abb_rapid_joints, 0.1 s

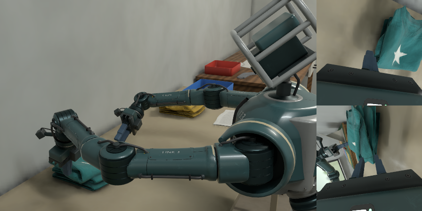R joints 83 27 -93 40 -31 71 -8, 636 -131 88, 5 84 -54, 13 -54 -83, 29. L joints 86 26 -81 57 88 -75 30, 653 158 86, 23 -24 -94, -5 -97 23, 0. Torso joints 287. Base. Camera -121 1067 676, 42 -86 -30, -90 -44 0
T_ROB_R: MoveAbsJ [82.8,27.4,-92.5,40.4,-31.3,71.3,-7.9], vmax, fine, tool0;
T_ROB_R: g_MoveTo 29.4;
T_ROB_L: MoveAbsJ [85.9,25.7,-81.3,57.4,88.1,-74.9,29.6], vmax, fine, tool0;
T_ROB_L: g_MoveTo 0.0;
Set_torso [287.0];
Set_base [0.0,0.0,0.0];

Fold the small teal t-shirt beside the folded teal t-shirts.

T_ROB_R: MoveAbsJ [79.5,25.0,-90.2,35.3,-28.2,74.7,-10.1], vmax, fine, tool0;
T_ROB_R: g_MoveTo 30.9;
T_ROB_L: MoveAbsJ [85.6,23.9,-83.2,57.6,85.6,-75.6,32.7], vmax, fine, tool0;
